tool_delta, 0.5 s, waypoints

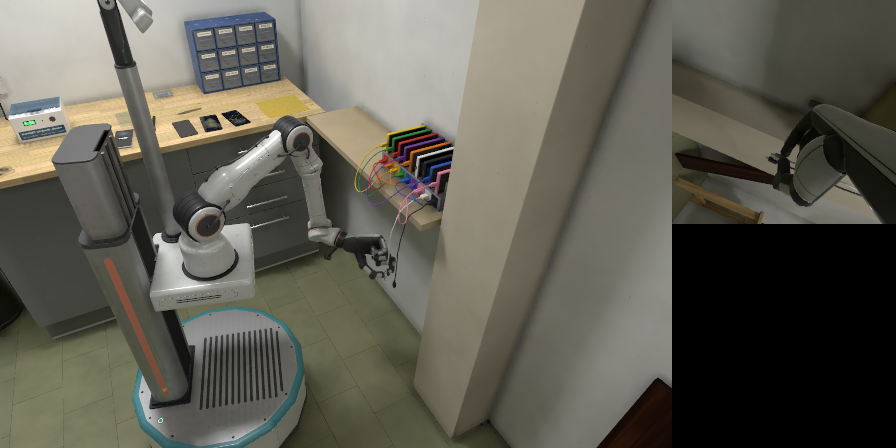R 167 1100 1114, 47 28 -84, 88 -2 48, 0, tips 24 55 154, 26 78 157, 9 62 91, -14 58 81, -31 59 73. Base. Camera 1728, -1 61 79, 100 1 0

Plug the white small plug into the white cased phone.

R453439478513514524500t502512495i502488494m500502498r499503498l500501499 B500500500
